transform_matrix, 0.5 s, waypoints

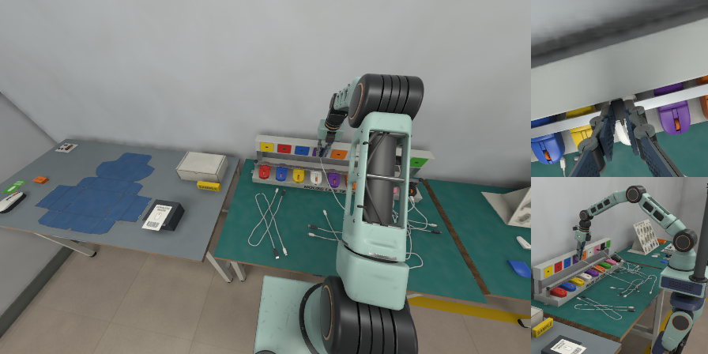R 689 -32 184, 17 1 -99, -2 -100 -1, 15. Base. Camera -5 146 771, 65 9 -76, 14 -99 0
matrix: 0.986 -0.016 0.168 0.689 -0.018 -1.000 0.008 -0.032 0.168 -0.011 -0.986 0.184; gripper: 0.015
base: 0.000 0.000 0.000

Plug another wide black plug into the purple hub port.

matrix: 0.980 -0.024 0.195 0.708 -0.025 -1.000 0.003 -0.033 0.195 -0.007 -0.981 0.184; gripper: 0.008
